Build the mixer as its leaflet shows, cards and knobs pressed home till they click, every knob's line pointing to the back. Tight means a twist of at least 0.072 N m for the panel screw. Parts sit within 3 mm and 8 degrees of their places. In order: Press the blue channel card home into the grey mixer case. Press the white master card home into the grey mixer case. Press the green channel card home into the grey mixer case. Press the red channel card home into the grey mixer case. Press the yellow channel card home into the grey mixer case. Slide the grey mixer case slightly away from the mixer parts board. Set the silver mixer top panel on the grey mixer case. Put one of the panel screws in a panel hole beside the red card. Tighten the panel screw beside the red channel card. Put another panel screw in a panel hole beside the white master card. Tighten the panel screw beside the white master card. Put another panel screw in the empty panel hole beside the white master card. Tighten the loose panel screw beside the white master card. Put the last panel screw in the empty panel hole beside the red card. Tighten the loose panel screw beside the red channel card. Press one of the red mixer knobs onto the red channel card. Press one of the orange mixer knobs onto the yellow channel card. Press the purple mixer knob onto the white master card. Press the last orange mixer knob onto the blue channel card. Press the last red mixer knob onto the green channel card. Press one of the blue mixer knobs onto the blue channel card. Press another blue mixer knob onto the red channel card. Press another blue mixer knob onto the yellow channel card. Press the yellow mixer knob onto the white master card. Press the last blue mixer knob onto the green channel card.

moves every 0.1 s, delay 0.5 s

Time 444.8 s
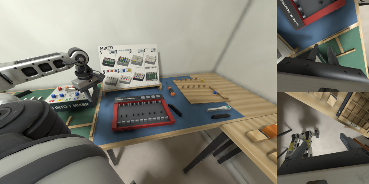C538 R616558206500600500577500436110e596523140 L446585336499600501453500412032e390536295 E540537

L505500499
hold
hold
B503500497
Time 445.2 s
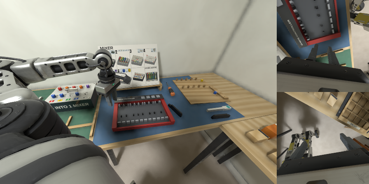C538 R616558206500600500577500436110e595523140 L467585330499600501464500407032e398536308 E540537

B509500489
B517500477
R501501500 B526499464
L502500500 B535498453
B543498443
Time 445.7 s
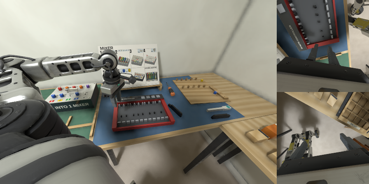C538 R616558206500600500577500436110e596523140 L471585329500600501466501406032e401536311 E540537

R501501500 B549497435
L501501501 B553497428
R500500499 B555496424
B557496422
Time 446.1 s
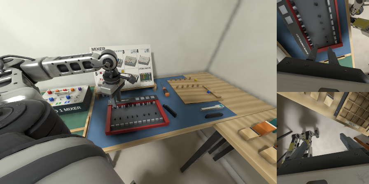C538 R616558206500600500577500436110e596522140 L471585329500600501466501406032e401536311 E540537

B558495422
B556496424
B553496428
B549497434
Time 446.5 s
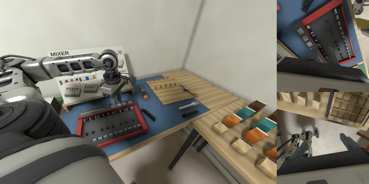C538 R616558206500600500577500436110e595522139 L471585329500600500466501406032e406536316 E540537

B543498441
B536498450
L499499499 B528499461
R500500500 L499499499 B519499474
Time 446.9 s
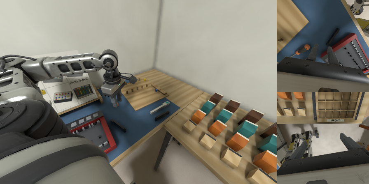C538 R616558206500600500577500436110e594522139 L471585329500600500466500406032e405536315 E540537

B510500486
L498500499
hold
hold
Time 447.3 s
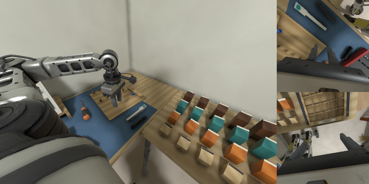C538 R616558206500600500577500436110e595522139 L471585329500600500466500406032e403536313 E540537

hold
hold
L496500512501494499500
L491500526502487499500
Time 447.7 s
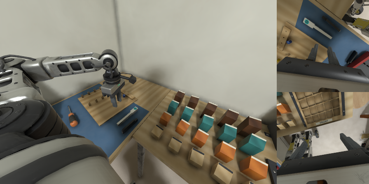C538 R616558206500600500577500436110e595522140 L471585329500600500466500406032e401536311 E540537

L485500542503480498500
L481500553504475497500
L478500560504471495500
L477500563505469495500
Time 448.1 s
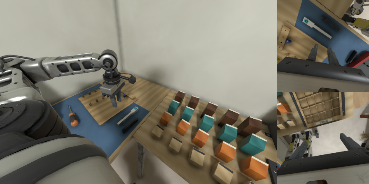C538 R616558206500600500577500436110e595522140 L471585329500600501466501406032e400536310 E540537

L477499564504469494500
L478499564504469494500
L478500564504469494500
L478500564504469493500
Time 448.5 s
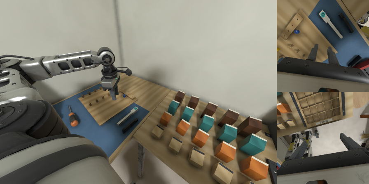C538 R616558206500600500577500436110e595522140 L464585348503600505498505400032e400536309 E540537

L478499564503470492500
L479500563503471492500
L481503556503474492500e531500523
L484507546502478493500e532500521
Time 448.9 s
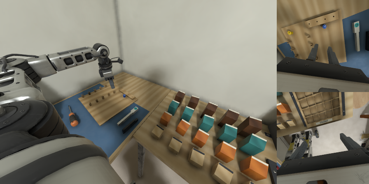C538 R616558206500600500577500436110e595522140 L454585375508599513543508410032e404536314 E540537

L490516530502485496500e525503515
L496526516501493498500
L500531506501498499500
L500532502
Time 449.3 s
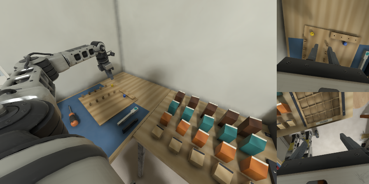C538 R616558206500600500577500436110e595522140 L444585401512597520577504437032e416537323 E540537

L500529500
L500523500
L501514500
hold
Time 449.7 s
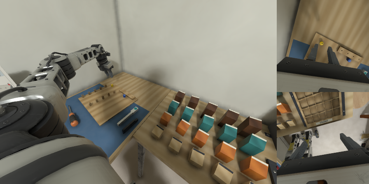C538 R616558206500600500577500436110e595522140 L440592412513596523588500452032e423539328 E540537

hold
hold
hold
hold
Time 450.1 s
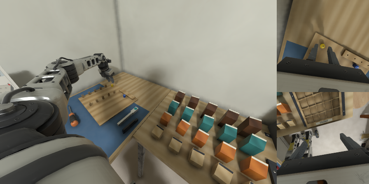C538 R616558206500600500577500436110e595522140 L440605412513596524588500452032e425543328 E540537

L499500499
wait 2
L500500500
hold
L500500500500499500500
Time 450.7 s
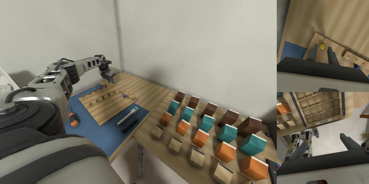C538 R616558206500600500577500436110e595522140 L441605412514596524588500452032e425543328 E540537

L500502500498490501500
L500505501497481502500
L502509501496476502500
L500511500497476501500
L500513500498484501500
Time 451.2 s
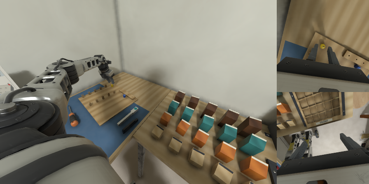C538 R616558206500600500577500436110e595522140 L440605412513596524588500452032e424543328 E540537

L499514500499493501468
L500510500
L500505500
hold
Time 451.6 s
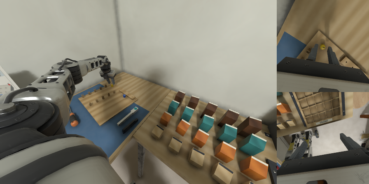C538 R616558206500600500577500436110e595522140 L441608413505597522597500478032e427544329 E540537

hold
hold
L500494500
L500482500
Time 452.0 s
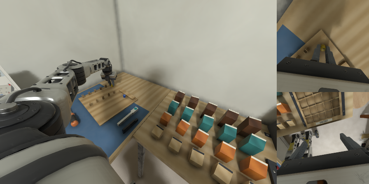C538 R616558206500600500577500436110e595522140 L440612413502598522599500488018e430546331 E540537

L500464500
L500452499
L500446495500498499500
L500447489499493499500
L501463473497484499500
L502482459496476498500
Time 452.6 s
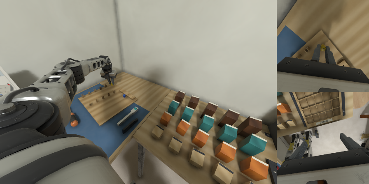C538 R616558206500600500577500436110e595522140 L441606412502598521599501488018e429544330 E540537

L501494449495470498500
L502498440495465498500
L503501433495461499500
L503502431495459500500
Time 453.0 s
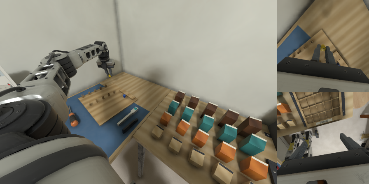C538 R616558206500600500577500436110e595522140 L441583407501598520600499500018e421536327 E540537

L503502431495458500500
L503501430496458501500
L503501430497459502500
L503501430498459503500
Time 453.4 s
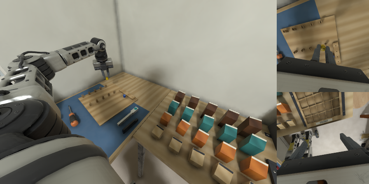C538 R616558206500600500577500436110e595522140 L442581386495599515591498541018e409536318 E540537

L503501432499459504500e486501480
L503501435499461505500e490503484
L503501445499468505500
L502501466499480503500
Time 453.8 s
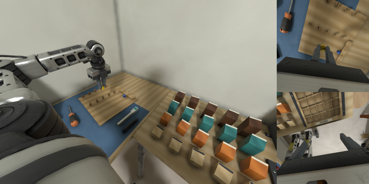C538 R616558206500600500577500436110e595522140 L443581353487599505545502589018e396535304 E540537

L501501483499490501500
L500501490499494500500e498494495
L499501491499494500500e499482494
L501500491500495501500e500471495
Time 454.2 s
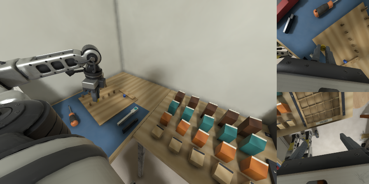C538 R616558206500600500577500436110e595522140 L444581327480598497493502600018e391535297 E540537

L502500494500497501500e502475498
Le502488500
L500500500
hold
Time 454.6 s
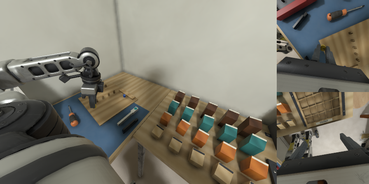C538 R616558206500600500577500436110e595522140 L444582321480598493480503598018e390532294 E540537

hold
B497500504
B489500514
B478499527
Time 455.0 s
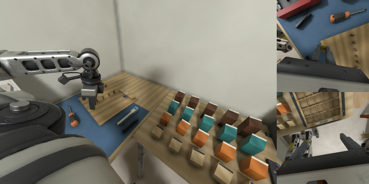C538 R616558206500600500577500436110e595523140 L444581320479598493477502597018e390525294 E540537

B468499540
R499499500 L498500499 B459498551
L498500499 B451498561
B445497569
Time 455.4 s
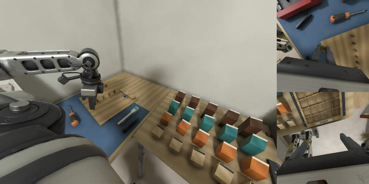C538 R616558206500600500577500436110e595523140 L444581320479597493477503597018e390525293 E540537

B441496574
R500500500 B440495576
B440495576
B442496573
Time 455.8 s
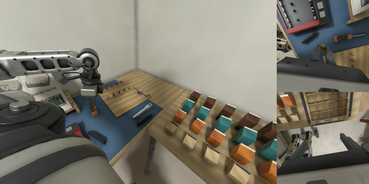C538 R616558206500600500577500436110e596523139 L444582320479598493477503597018e394525298 E540537

B446497568
B453497560
B461498551
B469499540
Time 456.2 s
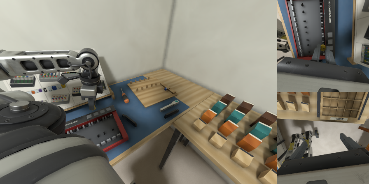C538 R616558206500600500577500436110e596523140 L444581320479598493477502597018e394525298 E540537

L501500501 B479499527
R501500500 L501500501 B490500513
R502501499 L503500501500500501500
hold
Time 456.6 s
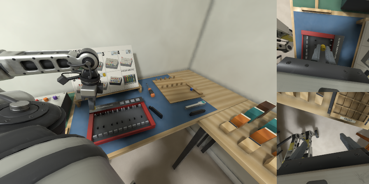C538 R616558206500600500577500436110e596523140 L444581320480598493477502597018e393525297 E540537

hold
hold
hold
hold
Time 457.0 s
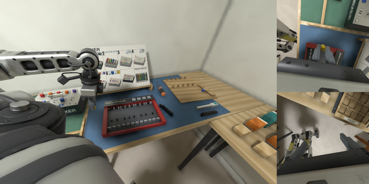C538 R616558206500600500577500436110e595523140 L444581320479598493478502597018e390525294 E540537

L488500504
L474500509500499500500
L458501515501498500500
L446501521501497500500
L441500527501497500500e493491471
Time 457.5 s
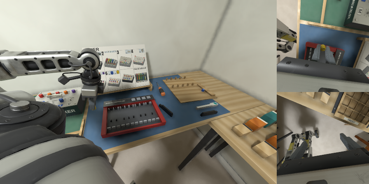C538 R616558206500600500577500436110e595523140 L444581320479597493477502597018e390526294 E540537

L442500532501498501500e496498485
L447501536501498501500e499501498
L453501537e501503507
L466500531
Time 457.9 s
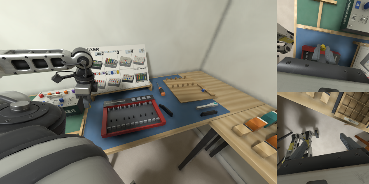C538 R616558206500600500577500436110e595523140 L434582323479597493476502597018e387522286 E540537

L478500521
L490500511
hold
L501500501
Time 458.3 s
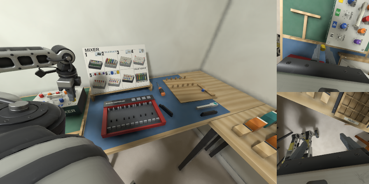C538 R616558206500600500577500436110e595523140 L410582336479598493472501596018e386520278 E540537

hold
hold
hold
L501500500
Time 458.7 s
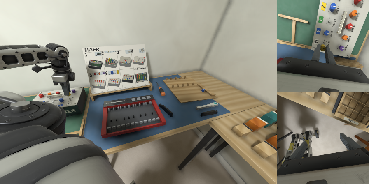C538 R616558206500600500577500436110e595523140 L399582346479597493472501596018e387521282 E540537

L501500501
L501500501
hold
hold
L496508499500499500500
